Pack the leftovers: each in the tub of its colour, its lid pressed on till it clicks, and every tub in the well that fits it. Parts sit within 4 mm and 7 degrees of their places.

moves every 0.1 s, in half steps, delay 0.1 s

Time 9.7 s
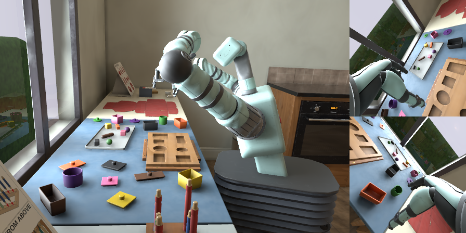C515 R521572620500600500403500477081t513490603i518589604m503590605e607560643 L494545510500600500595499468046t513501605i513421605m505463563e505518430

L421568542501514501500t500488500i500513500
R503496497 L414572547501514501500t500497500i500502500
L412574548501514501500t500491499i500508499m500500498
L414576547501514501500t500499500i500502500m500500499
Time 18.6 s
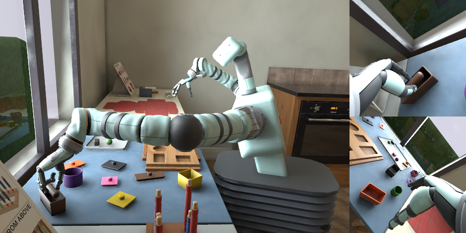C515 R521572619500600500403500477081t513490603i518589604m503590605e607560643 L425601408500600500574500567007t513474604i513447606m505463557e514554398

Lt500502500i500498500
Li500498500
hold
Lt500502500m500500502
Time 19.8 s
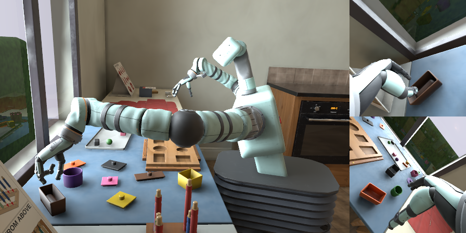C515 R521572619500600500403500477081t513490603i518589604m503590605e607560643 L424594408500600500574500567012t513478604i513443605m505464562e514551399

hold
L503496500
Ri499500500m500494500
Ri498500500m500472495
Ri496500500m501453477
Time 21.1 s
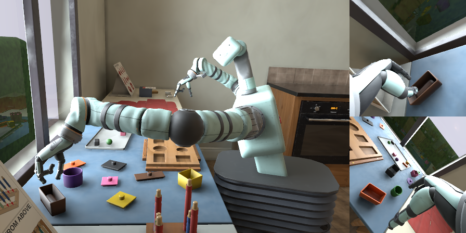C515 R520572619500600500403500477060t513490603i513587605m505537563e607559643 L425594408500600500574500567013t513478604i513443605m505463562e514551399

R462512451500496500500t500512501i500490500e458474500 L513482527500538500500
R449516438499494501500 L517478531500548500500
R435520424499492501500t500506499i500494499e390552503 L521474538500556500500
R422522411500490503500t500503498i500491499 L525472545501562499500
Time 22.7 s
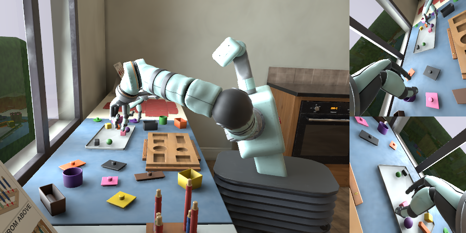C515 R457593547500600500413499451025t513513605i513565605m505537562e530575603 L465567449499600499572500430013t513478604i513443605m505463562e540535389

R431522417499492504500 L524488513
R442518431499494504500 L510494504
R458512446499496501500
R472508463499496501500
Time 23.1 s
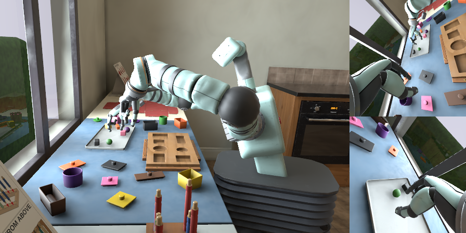C515 R441598529499600499416499446025t513513605i513565605m505537562e522571579 L470565451499600500569500428013t513478604i513443605m505463562e542534389

R487504482500498503500
R500500494
hold
hold
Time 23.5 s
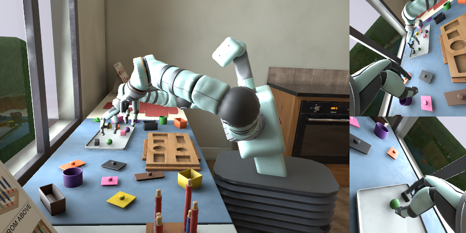C515 R436599523499600499417499444025t513513605i513565605m505537562e520569570 L471565452500600500569500428013t513478604i513443605m505463562e542534389

hold
hold
R506496503
R506496506
hold
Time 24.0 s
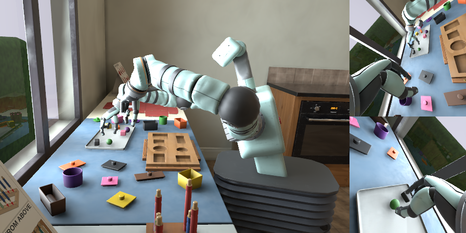C515 R437599523499600499417498444025t513513605i513565605m505537562e520569570 L471565451500600500569500428013t513478604i513443605m505463562e542534389

hold
hold
R506510500t500501500i500499500
R504522499t500505499i500496499m500500499
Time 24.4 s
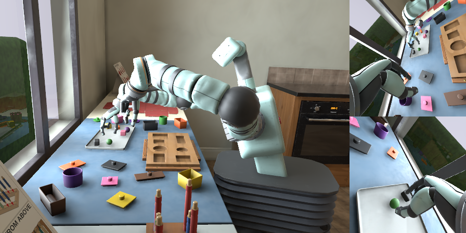C515 R437600524499600499417498444025t513513605i513565605m505537562e520569570 L471565452500600500569500428013t513478604i513443605m505463562e542534389

R503524500t500502500i500498500m500499500
R504522501t500503500i500497500
R506520503t500503500i500497500m500500498
R506518503t500502500i500498500m500501500
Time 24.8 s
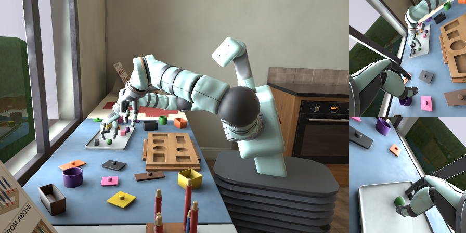C515 R437606523499600499417498444020t513517604i513562605m505536562e521572570 L471565452500600500569500428013t513478604i513443605m505463562e542534389

R504508501t500499500i500501500
hold
R504496501m500500501
Rt500503500i500498500
Rt500505500i500496500
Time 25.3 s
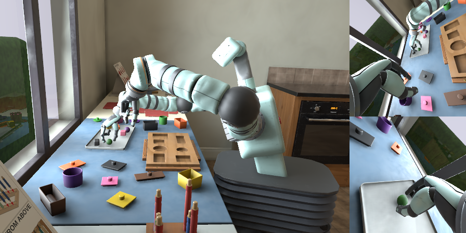C515 R437608523499600499417498444020t513517604i513562605m505537562e521574570 L471565452500600500569500428013t513478604i513443605m505463562e542534389

hold
Rt499504500i499496500
Rt500502500i500498500
Rt500503499i500496499m500500498
Rt500501500i500499500m500499500
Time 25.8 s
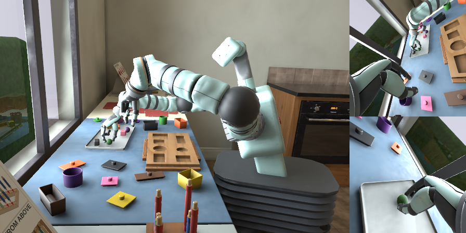C515 R437608524499600499417498444013t513522604i513558605m505537562e521574570 L471565452500600500569500428013t513478604i513443605m505463562e542534389

Rt500503499i500497499m500500499
Rm500500498
Rm500500497
hold
Rm500500498
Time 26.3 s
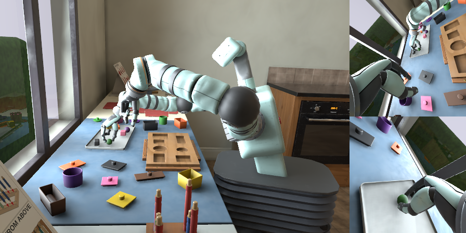C515 R437608524499600499417498444010t513523604i513556605m505537559e521574570 L471565452500600500569500428013t513478604i513443605m505463562e542534389

hold
R504492501
R507476504m500500499
R510460510
R518456524
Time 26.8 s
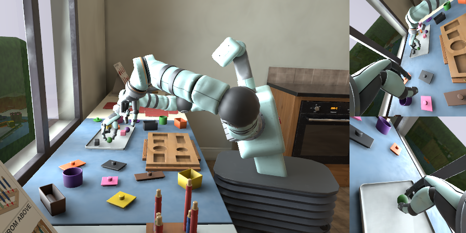C515 R437605524499600499417498444010t513523604i513556605m506537558e521573571 L471565452500600500569500428013t513478604i513443605m505463562e542534389

R530460544
R544472566499500501500
R555484586
R562490599499498501500
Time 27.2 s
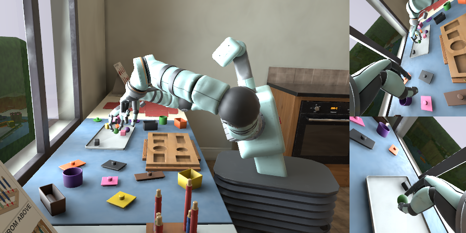C515 R444598535497600499417497445010t513524604i513556604m506537557e523574584 L471565452500600500569500428013t513478604i513443605m505463562e542534389

R568490605499498501500
R569490606497500500500
R568490607497500500500
R568490607497500500500
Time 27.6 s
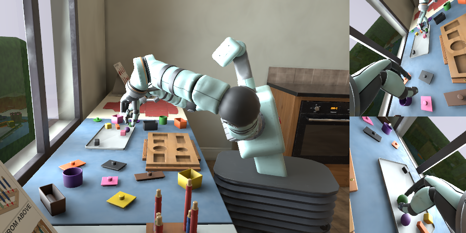C515 R458597558495600497417495444010t513524604i513556604m506537557e534581608 L471565452500600500569500428013t513478604i513443605m505463562e543534389

R568490607499500501500
R568490607
R568490607497498500500
R566490606
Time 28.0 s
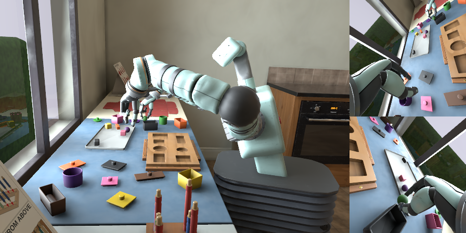C515 R473595581493600496417492444010t513524604i513556604m506537557e551582626 L471565452500600500569500428013t513478604i513443605m505463562e543534389

R566490606
R565490602
R559492593
R550492578501500499500
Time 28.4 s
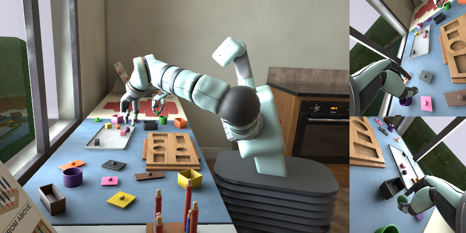C515 R487593604493600495418492444010t513524604i513556604m506537557e571579638 L471565452500600500569500428013t513478604i513443605m505463562e543534389

R538496561
R525508540
R514516523
R507510510
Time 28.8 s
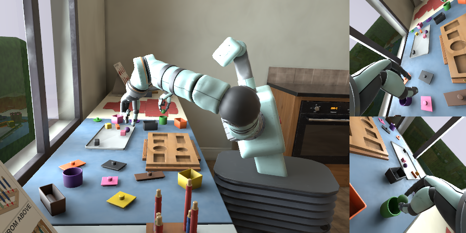C515 R494594615494600496418492444010t513524604i513556604m506537557e582577641 L471565452500600500569500428013t513478604i513443605m505463562e542534389

hold
hold
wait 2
R500498497
Ri500498500
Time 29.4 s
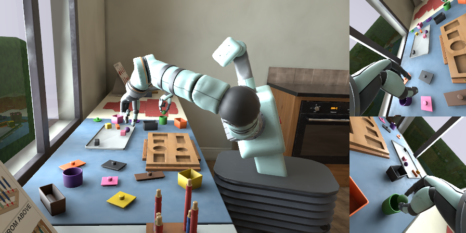C515 R494595616494600496418493444010t513524604i513556604m506537557e583578641 L471565452500600500569500428013t513478604i513443605m505463562e542534389

hold
hold
R500506500
R500518500
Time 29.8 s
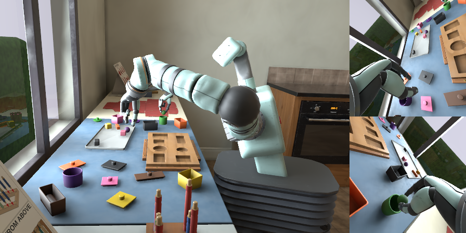C515 R494596616494600496418493444010t513524604i513556605m506537557e583578641 L471565452500600500569500428013t513478604i513443605m505463562e542534389

R503520500i501497500
R503518500
Rt499502500
R501500499
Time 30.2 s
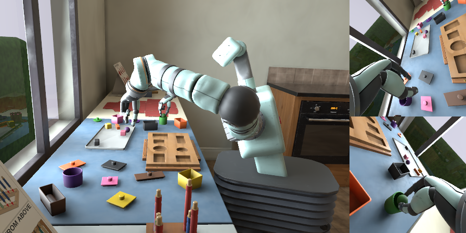C515 R494600616494600496418493444010t513524604i513555605m506537557e583580641 L471565452500600500569500428013t513478604i513443605m505463562e542534389

Rt500503500
hold
Rt501502500i500498500
Rt500501500i500499500
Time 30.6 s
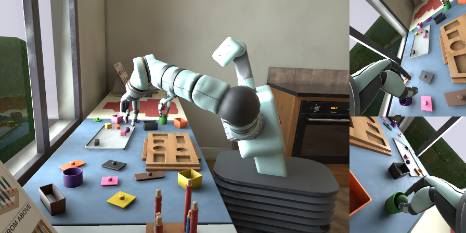C515 R494601616494600496418493444009t512524604i513555605m506537557e583581641 L471565452500600500569500428013t513478604i513443605m505463562e542534389

Rt500499500i500501500
Rt499498500
Rt499497500i500502500
Rt500497500i500503500
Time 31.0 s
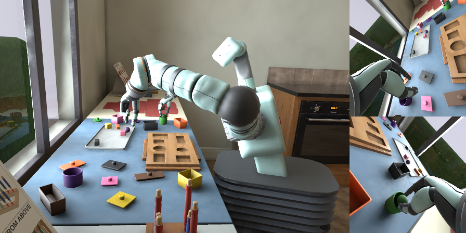C515 R494601616494600496418493444012t512522604i513556605m506537557e583581641 L471565452500600500569500428013t513478604i513443605m505463562e542534389

Rt500496500i500504500m500500502
Rm500500503
Rm500500504
Rt501499500
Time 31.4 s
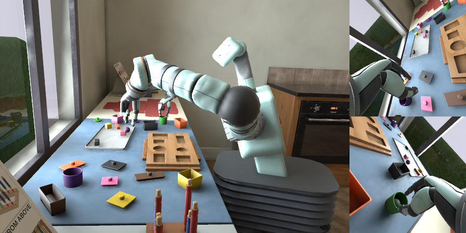C515 R494601616494600496418493444017t512519604i513560605m506536559e583581641 L471565452500600500569500428013t513478604i513443605m505463562e542534389

R503494500m500500502
R503482500i499501500
R503468500
R501464499
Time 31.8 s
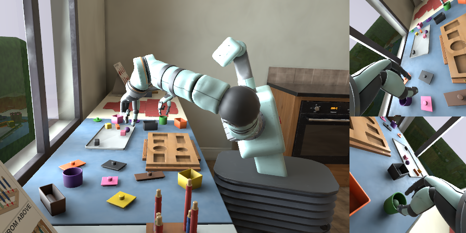C515 R494598616494600496418493444018t513518604i513561605m506536562e583580641 L471565452500600500569500428013t513478604i513443605m505463562e542534389

R501468499
R503478500
hold
hold
